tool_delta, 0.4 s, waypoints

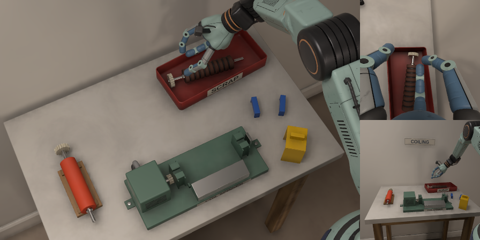R 8 1164 837, -69 72 -8, -5 6 100, 41, tips 0 -62 147, 10 6 147, -10 6 147. Base. Camera 2109, -1 88 48, 100 1 0

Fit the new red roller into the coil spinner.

R577384574464492541499t500501500i500499500m500500500 B500500500
